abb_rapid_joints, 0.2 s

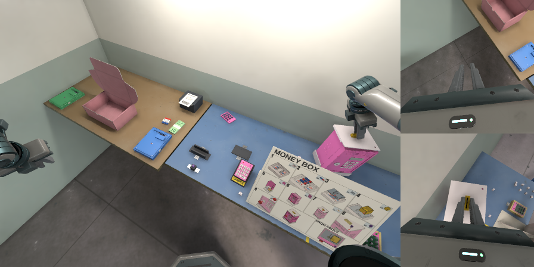R joints 46 63 -50 75 -136 94 109, 549 -735 250, -11 -50 -86, -98 21 1, 15. L joints 46 80 -66 127 -138 74 85, 515 504 291, 43 25 -87, 51 -86 0, 20. Torso joints 916. Base. Camera 131 -8 856, 63 -6 -78, -10 -99 0
T_ROB_R: MoveAbsJ [46.0,63.5,-50.5,75.3,-136.1,94.3,108.7], vmax, fine, tool0;
T_ROB_R: g_MoveTo 15.0;
T_ROB_L: MoveAbsJ [46.2,80.1,-65.7,126.8,-137.6,74.3,84.9], vmax, fine, tool0;
T_ROB_L: g_MoveTo 19.7;
Set_torso [916.1];
Set_base [0.0,0.0,0.0];

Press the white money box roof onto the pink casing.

T_ROB_R: MoveAbsJ [45.7,63.8,-50.2,73.0,-135.5,92.1,106.9], vmax, fine, tool0;
T_ROB_R: g_MoveTo 8.4;
T_ROB_L: MoveAbsJ [46.2,80.1,-65.7,126.8,-137.5,74.3,84.9], vmax, fine, tool0;
